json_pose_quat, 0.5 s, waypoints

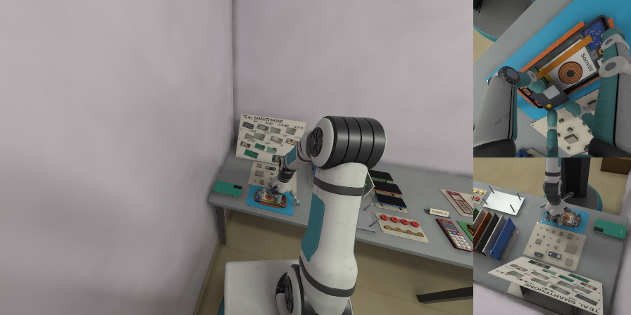R 511 -63 24, 1 0 -100, 96 -29 1, 45, tips 0 -31 133, 106 -34 135, 18 24 132, -17 25 133, -106 -34 135. Base. Camera 25 184 780, 73 -2 -69, -3 -100 0
{"arm": {"position": [0.511, -0.063, 0.024], "rotation": [0.003, 0.803, 0.596, 0.004], "gripper": 0.045, "thumb": [0.000, -0.031, 0.133], "index": [0.106, -0.034, 0.135], "middle": [0.018, 0.024, 0.132], "ring": [-0.017, 0.025, 0.133], "little": [-0.106, -0.034, 0.135]}, "base": [0.000, 0.000, 0.000]}

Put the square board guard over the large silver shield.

{"arm": {"position": [0.480, -0.071, 0.016], "rotation": [0.001, 0.803, 0.595, 0.001], "gripper": 0.044, "thumb": [0.000, -0.030, 0.132], "index": [0.105, -0.034, 0.135], "ring": [-0.018, 0.024, 0.133]}, "base": [0.000, 0.000, -0.001]}
